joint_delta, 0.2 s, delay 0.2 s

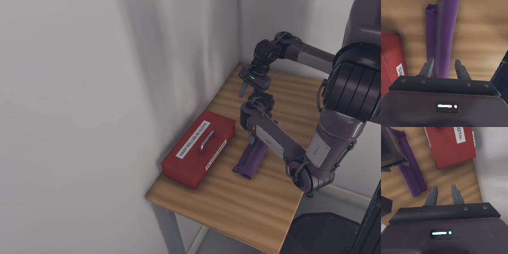R joints 0 -4 6 101 -70 -78 -12, 462 -125 151, 27 23 -93, 94 -26 21, 34. L joints 7 1 -34 83 -59 -85 2, 356 -11 60, 0 0 -100, -100 1 0, 53. Torso joints 946. Base. Camera 29 834 1130, 41 -55 -73, -86 -49 -11

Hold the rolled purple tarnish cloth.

L540537422447566581500488 B500500500
